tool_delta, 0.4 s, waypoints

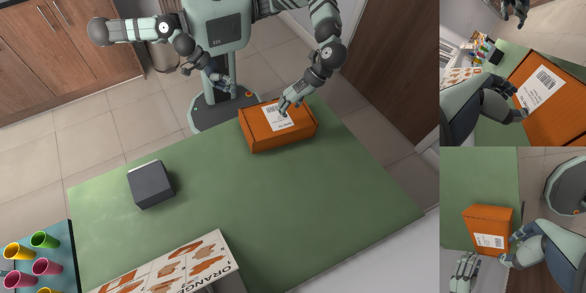R -12 650 616, 87 13 -47, -4 98 20, 17, tips 13 19 105, 13 60 106, 5 37 63, -8 34 55. L 171 684 543, 2 100 -4, 95 0 32, 36, tips 13 -17 104, 18 -64 105, 4 -66 105, -10 -68 102. Base. Camera 821, -7 86 51, 100 9 0

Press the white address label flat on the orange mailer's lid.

R500500500500500500501t500500500i500500500m500500500r500500499 L490467546500500507505t500505500i500497500m500500500r500500500 B500500500
